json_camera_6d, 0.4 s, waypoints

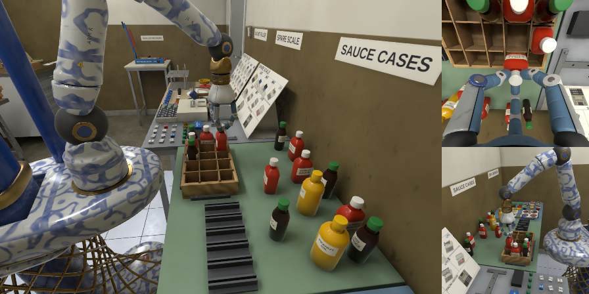R 3 -76 715, 1 86 52, 39 -48 79, 18, tips 0 -17 147, 15 9 146, -14 8 147. Base. Camera 465, 0 -85 -53
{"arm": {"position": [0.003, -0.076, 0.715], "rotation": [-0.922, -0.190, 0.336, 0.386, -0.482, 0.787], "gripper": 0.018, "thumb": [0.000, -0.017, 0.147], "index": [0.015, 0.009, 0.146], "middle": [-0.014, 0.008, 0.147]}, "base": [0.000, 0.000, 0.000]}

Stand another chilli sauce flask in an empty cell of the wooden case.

{"arm": {"position": [0.003, -0.054, 0.729], "rotation": [-0.923, -0.189, 0.336, 0.386, -0.483, 0.786], "gripper": 0.003, "thumb": [0.000, -0.005, 0.141], "index": [0.000, 0.001, 0.138], "middle": [0.002, -0.002, 0.137]}, "base": [0.000, 0.000, 0.000]}
